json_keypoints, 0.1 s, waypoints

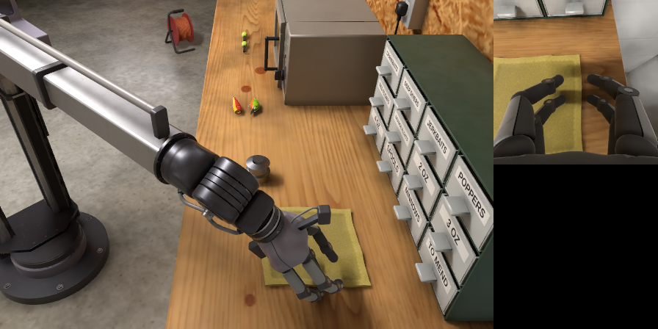R 1227 166 27, 45 45 -77, 70 -71 0, 35, tips 18 -25 146, 18 25 147, -18 26 147, -18 -25 146. Camera 1430 -219 608, -54 54 -64, 71 71 0
{"arm": {"points": [1172.9, 112.0, 118.8, 1208.1, 185.6, 26.7, 1246.5, 146.7, 26.4], "thumb": [18.4, -25.4, 146.2], "index": [18.4, 25.3, 146.6], "middle": [-18.4, 25.7, 146.6], "ring": [-18.4, -24.8, 146.2]}}

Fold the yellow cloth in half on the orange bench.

{"arm": {"points": [1173.2, 112.5, 118.3, 1210.0, 184.6, 26.3, 1245.6, 148.6, 26.2], "thumb": [18.4, -22.4, 147.2], "index": [18.4, 21.3, 146.6], "middle": [-18.4, 21.7, 146.6], "ring": [-18.4, -22.9, 147.2]}}
